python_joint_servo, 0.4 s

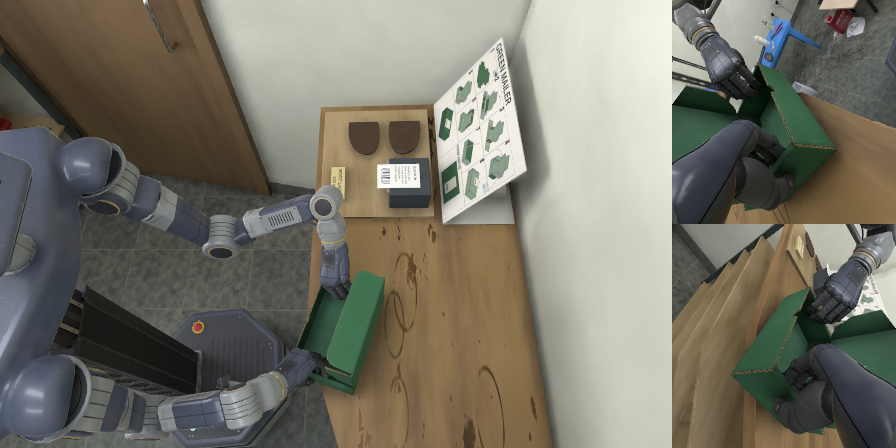R joints 11 3 -8 117 26 -85 -71, 439 -159 916, 38 -18 -91, 42 91 0, 5, tips 15 39 123, 20 57 124, 4 59 124, -13 58 122, -28 58 109. L joints -6 37 6 73 40 -101 -111, 537 51 918, 39 -16 -91, 42 91 2, 5, tips 16 -39 122, 20 -58 124, 4 -59 124, -12 -59 122, -28 -58 109. Torso joints 624. Base. Camera 566 -347 2022, -3 46 -89, 99 -8 -8
right.servo_j([0.198, 0.055, -0.141, 2.045, 0.454, -1.476, -1.235])
right.gripper.move(0.005)
right.move_thumb(0.015, 0.039, 0.123)
right.move_index(0.020, 0.057, 0.124)
right.move_middle(0.004, 0.059, 0.124)
right.move_ring(-0.013, 0.058, 0.122)
right.move_little(-0.028, 0.058, 0.109)
left.servo_j([-0.113, 0.639, 0.100, 1.283, 0.702, -1.763, -1.929])
left.gripper.move(0.005)
left.move_thumb(0.016, -0.039, 0.122)
left.move_index(0.020, -0.058, 0.124)
left.move_middle(0.004, -0.059, 0.124)
left.move_ring(-0.012, -0.059, 0.122)
left.move_little(-0.028, -0.058, 0.109)
torso.move(0.624)
base.move(0.000, 0.000, 0.000)

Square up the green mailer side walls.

right.servo_j([0.198, 0.055, -0.142, 2.046, 0.456, -1.473, -1.236])
right.gripper.move(0.000)
right.move_thumb(0.018, 0.060, 0.113)
right.move_index(0.020, 0.046, 0.119)
right.move_middle(0.004, 0.056, 0.123)
right.move_ring(-0.012, 0.055, 0.120)
left.servo_j([-0.115, 0.638, 0.100, 1.285, 0.703, -1.760, -1.924])
left.gripper.move(0.000)
left.move_thumb(0.018, -0.060, 0.113)
left.move_index(0.020, -0.048, 0.120)
left.move_middle(0.005, -0.054, 0.122)
left.move_ring(-0.012, -0.056, 0.120)
base.move(0.034, 0.091, -0.100)
